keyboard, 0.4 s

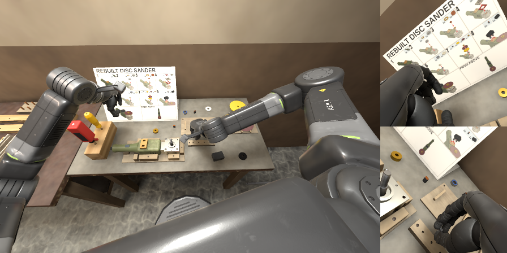R 28 556 346, -1 100 1, -36 -2 93, 2, tips 15 38 124, 24 54 126, 7 55 125, -10 41 64, -21 39 58. L -290 406 383, 0 100 0, 12 0 -99, 17, tips 17 -24 106, 17 -69 107, 6 -44 74, -10 -40 66, -22 -40 59. Base. Head -17 53. Camera 641, 0 81 59, 100 0 0

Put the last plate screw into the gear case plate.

R> a70 r8 s6 q9 x2 L> a1
